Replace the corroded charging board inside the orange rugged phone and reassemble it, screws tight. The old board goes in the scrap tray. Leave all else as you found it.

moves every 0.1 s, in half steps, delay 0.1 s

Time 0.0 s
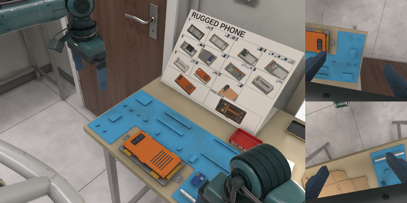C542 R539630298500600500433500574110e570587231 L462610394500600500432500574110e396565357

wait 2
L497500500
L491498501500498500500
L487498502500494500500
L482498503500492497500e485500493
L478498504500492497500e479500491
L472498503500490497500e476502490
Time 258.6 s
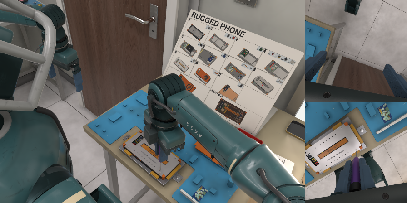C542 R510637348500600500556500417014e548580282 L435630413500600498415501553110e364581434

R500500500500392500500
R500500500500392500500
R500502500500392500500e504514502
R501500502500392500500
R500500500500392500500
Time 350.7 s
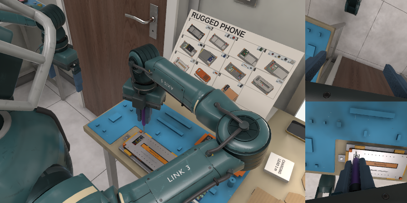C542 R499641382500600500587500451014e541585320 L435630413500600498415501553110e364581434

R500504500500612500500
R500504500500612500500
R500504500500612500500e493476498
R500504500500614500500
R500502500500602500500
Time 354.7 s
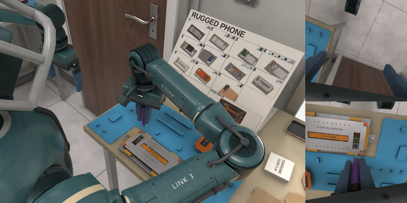C542 R499641382500600500412500547014e543598323 L435630413500600499415501553110e364581434

R500504500500610500500e499486498
R500504500500612500500
R500504500500612500500
R502504499500610500500
R502504499500612500500
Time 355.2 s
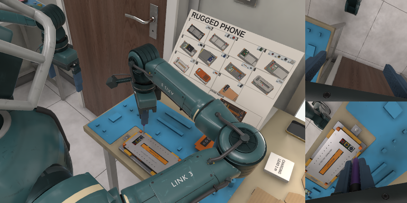C542 R499641382500600500490500599014e543595322 L435630413500600499415501553110e364581434

R502504499500612500500
R500504500500612500500
R500504500500612500500e499482496
R500504500500610500500
R502504499500610500500
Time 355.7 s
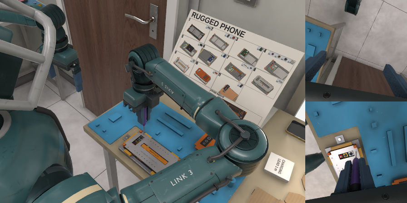C542 R499641382500600500579500562014e543592322 L435630413500600499415501553110e364581434

R502504499500612500500
R500504500500612500500
R500504500500612500500
R500504500498610501500
R500504500498610501500e496480495
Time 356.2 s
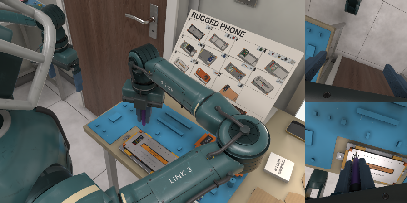C542 R499641382500600500597500476014e542588321 L435630413500600499415501553110e364581434

R500504500500612500500
R500504500500612500500
R500504500500610500500
R500504500500612500500
R500504500500612500500
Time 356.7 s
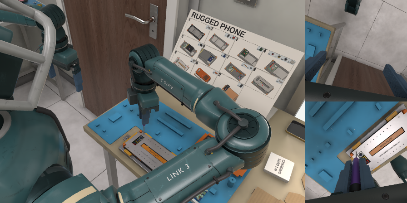C542 R499641382500600500523500403014e541584320 L435630413500600499415501553110e364581434

R500502500500600500500
R500492500500550500500
R499482498500492500500
R500484500500438500500
R500494500500402500500
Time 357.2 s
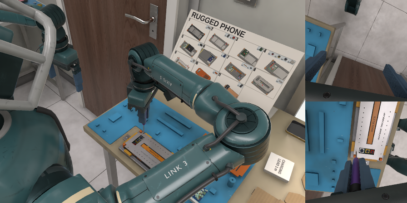C542 R499639382500600500465500406014e540580320 L435630413500600498415501553110e364581434

R500500500498388501500
R500500500500386500500e504514502
R500500500500386500500
R500500500500386500500
R502500499500386500500
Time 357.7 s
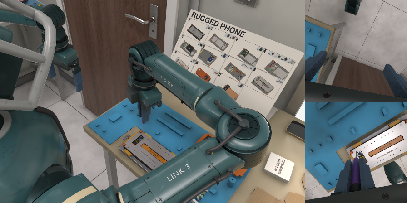C542 R499638382500600500557500418014e541584320 L435630413500600499415501553110e364581434

R500500500500386500500
R500500500500386500500
R500500500500386500500
R500500500500386500500
R500500500500386500500e501508502
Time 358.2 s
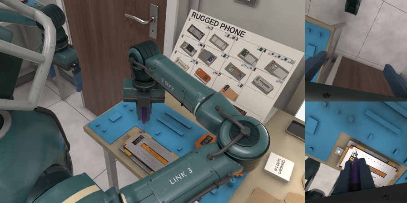C542 R499638382500600500600500509014e542590321 L435630413500600498415501553110e364581434

R500500500500386500500
R500500500500384500500
R500500500500384500500
R500500500500384500500
R500500500500386500500
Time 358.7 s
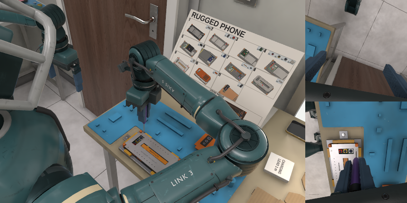C542 R499638382500600500543500590014e543593322 L435630413500600498415501553110e364581434

R500500500500386500500
R500500500499384498500
R500502500499384498500
R498502501500386500500e500508503
R500502500500394500500
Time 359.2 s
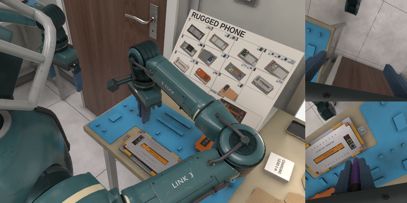C542 R499639382500600500443500582014e543597323 L435630413500600498415501553110e364581434

R500502500500432500500
hold
R500500500500496500500
hold
hold
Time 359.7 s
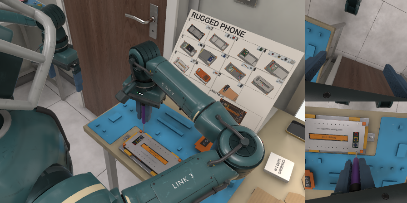C542 R499639382500600500410500544014e543598323 L435630413500600498415501553110e364581434

R500506500500490500500
R500512500500482500500
R502512499500486500500
R502508499500494500500
hold
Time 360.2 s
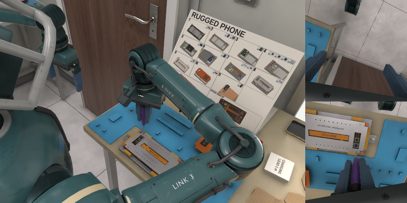C542 R499641382500600500407500536014e543600323 L435630413500600498415501553110e364581434

hold
R500502500500544500500
R500504500500588500500
R500504500500606500500
R500506500500608500500
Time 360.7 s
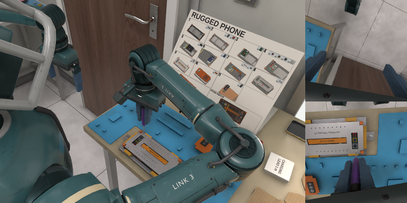C542 R499641382500600500416500554014e543599323 L435630413500600499415501553110e364581434

R501506502500610500500e500490497
R501506502500610500500
R501508502500610500500
R500508500500610500500
R500508500500610500500
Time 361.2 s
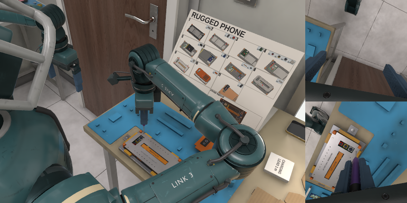C542 R499641382500600500508500600014e543597323 L435630413500600499415501553110e364581434

R500508500501610502500
R500508500501610502500e501488494
R500508500500608500500e499484496
R500508500500610500500
R500508500498610501500
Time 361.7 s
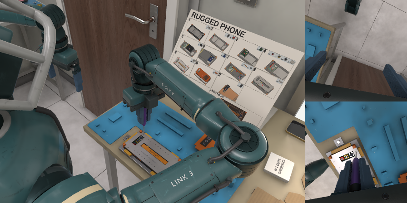C542 R499641382500600500588500548014e543593322 L435630413500600499415501553110e364581434

R502508499498610501500
R502508499500610500500
R500508500500610500500
R500508500500612500500
R500508500498610501500
